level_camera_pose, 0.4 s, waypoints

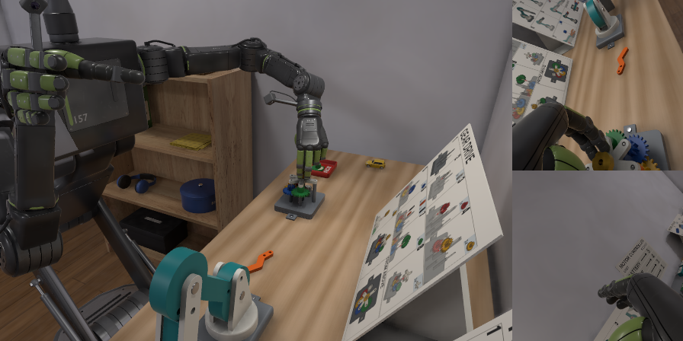R -160 63 366, 96 2 -28, -26 -23 -94, 96, tips 15 -12 123, 21 106 124, 4 106 125, -13 107 122, -28 104 102. L 117 392 819, 1 100 0, 5 0 100, 16, tips 14 -32 124, 24 -63 125, 6 -63 126, -10 -43 56, -22 -42 51. Base. Camera 491, 0 43 90, 100 1 0
R460516342596502472474477406096t500500500i500500500m500500500r500500500l500500500 L529598455501600500505500600016t500500500i500500500m500500500r500500500l500500500 B500500500

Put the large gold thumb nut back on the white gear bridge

L529598455500600500572500570001t502477491i497516494m499515493r500500499
